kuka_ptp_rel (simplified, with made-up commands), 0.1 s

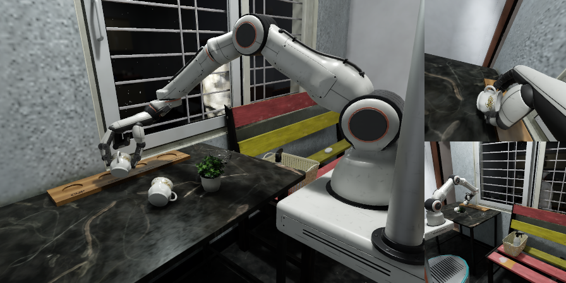R joints -11 49 72 -95 -65 107, 727 336 394, -10 35 -93, 42 86 28, 56, tips 21 25 176, 33 105 179, 8 101 178, -14 60 79, -31 60 72. Torso joints 435. Base. Camera -154 637 716, 74 -60 -29, -64 -76 -6

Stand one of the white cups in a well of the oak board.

PTP_REL {A1 -0.57, A2 -0.26, A3 -0.40, A4 -1.45, A5 1.48, A6 -2.86}
GRIP(41.1)
